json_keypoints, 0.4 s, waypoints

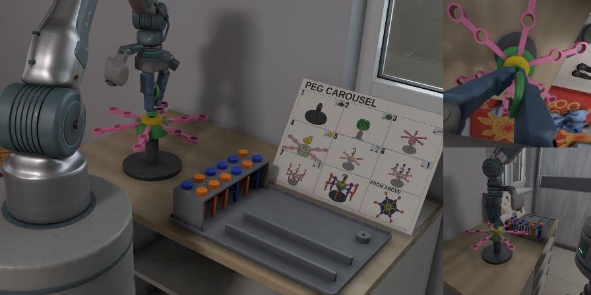R 602 124 189, -2 0 -100, -97 25 2, 6. Base. Camera -744 -704 835, 82 37 -44, 43 -90 3
{"arm": {"points": [604.7, 124.5, 309.3, 615.1, 121.0, 189.1, 589.8, 127.6, 189.6]}, "base": [0.0, 0.0, 0.000]}

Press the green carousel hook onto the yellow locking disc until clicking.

{"arm": {"points": [604.1, 124.6, 302.7, 612.3, 122.1, 182.5, 592.1, 127.2, 182.9]}}
